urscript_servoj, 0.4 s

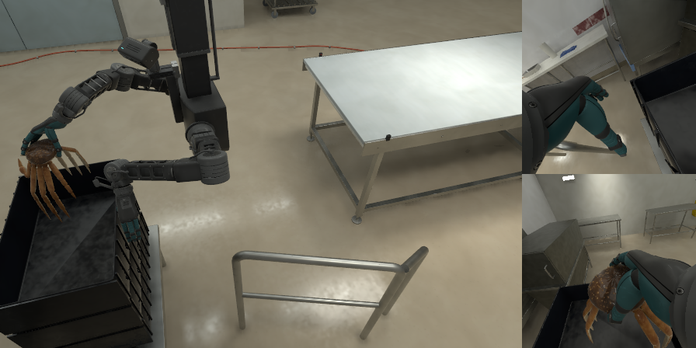R joints 120 -13 -87 52 -105 72 -72, 609 236 1358, 26 59 -77, 91 -41 0, 96, tips -8 5 121, 26 112 120, 1 127 118, -15 115 118. L joints 4 117 0 125 84 -95 129, 397 476 1131, 10 -4 -99, 6 -100 4, 96, tips 15 12 123, 21 -106 124, 4 -106 125, -13 -107 122. Torso joints 367. Base. Camera 190 1341 2171, -24 -66 -71, -94 34 0
servoj([2.0947, -0.2186, -1.5216, 0.9011, -1.8350, 1.2514, -1.2540]) # right
rq_move(0) # right
set_thumb([-0.008, 0.005, 0.121]) # right
set_index([0.026, 0.112, 0.120]) # right
set_middle([0.001, 0.127, 0.118]) # right
set_ring([-0.015, 0.115, 0.118]) # right
servoj([0.0681, 2.0354, 0.0004, 2.1887, 1.4634, -1.6644, 2.2531]) # left
rq_move(0) # left
set_thumb([0.015, 0.012, 0.123]) # left
set_index([0.021, -0.106, 0.124]) # left
set_middle([0.004, -0.106, 0.125]) # left
set_ring([-0.013, -0.107, 0.122]) # left
set_torso([0.367])
set_base([0.000, 0.000, 0.0000])

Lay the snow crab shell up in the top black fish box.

servoj([2.0976, -0.2201, -1.5202, 0.8982, -1.8349, 1.2538, -1.2575]) # right
rq_move(32) # right
set_thumb([-0.003, 0.043, 0.119]) # right
set_index([0.021, 0.103, 0.122]) # right
set_middle([0.004, 0.110, 0.124]) # right
set_ring([-0.012, 0.102, 0.123]) # right
servoj([0.0647, 2.0382, 0.0017, 2.1871, 1.4629, -1.6658, 2.2521]) # left
set_base([0.084, -0.008, 0.1946])
